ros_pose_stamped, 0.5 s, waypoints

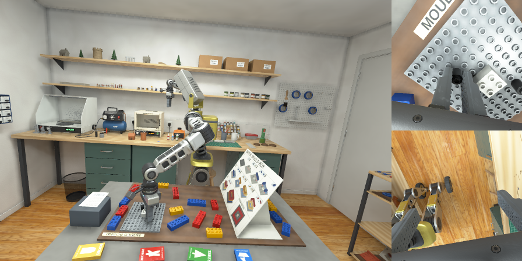R 297 -358 1283, 0 0 -100, 0 -100 0, 110. L 200 638 857, 0 0 -100, 54 -84 0, 14. Base. Camera 23 1321 1379, 0 -98 -18, -100 -2 7
right_pose: {position: {x: 0.2967, y: -0.3585, z: 1.2826}, orientation: {x: 1.000, y: 0.000, z: 0.000, w: 0.000}}
right_gripper: {position: 0.1100}
left_pose: {position: {x: 0.2001, y: 0.6380, z: 0.8570}, orientation: {x: 0.959, y: 0.282, z: 0.000, w: 0.000}}
left_gripper: {position: 0.0143}
base: {forward: 0.0000, left: 0.0000, turn_left: 0.000}

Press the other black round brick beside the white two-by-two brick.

right_pose: {position: {x: 0.2973, y: -0.3578, z: 1.2830}, orientation: {x: 1.000, y: 0.000, z: 0.000, w: 0.000}}
left_pose: {position: {x: 0.1992, y: 0.6383, z: 0.8545}, orientation: {x: 0.957, y: 0.288, z: 0.001, w: 0.000}}
left_gripper: {position: 0.0004}
base: {forward: -0.0003, left: 0.0000, turn_left: 0.000}
